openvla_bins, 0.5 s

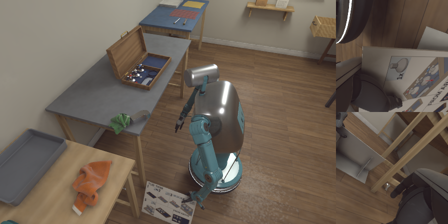R 97 169 1911, -17 84 52, -59 34 -73, 40, tips 15 9 125, 15 84 125, 7 44 74. L 121 698 1604, -74 61 30, -20 23 -95, 0, tips 13 -38 124, 21 -48 125, 2 -51 123. Base. Camera 1824, 1 -72 -69

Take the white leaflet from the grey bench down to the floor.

128 128 128 128 128 128 105 128 128 128 128 128 128 128 128 128 122 126 130 128 128 128 0 128 128 128 128 128 128 128 127 129 128 128 128
